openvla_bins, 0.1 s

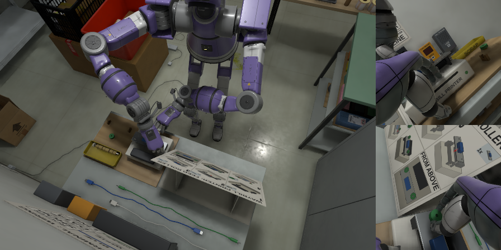R -122 99 1055, 6 44 90, 41 81 -42, 10, tips 14 29 124, 15 65 125, 7 43 65, -10 42 56. L -136 27 1156, -31 74 60, 62 -33 72, 60, tips 15 -10 124, 24 -85 125, 6 -85 125, -10 -40 66. Base. Camera 1086, -6 -45 -89

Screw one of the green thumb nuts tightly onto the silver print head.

129 128 128 128 140 154 0 128 128 128 128 128 128 128 128 128 128 128 128 128 128 128 128 128 128 157 128 128 128 128 128 128 128 128 128 128 128 128 128 128 128
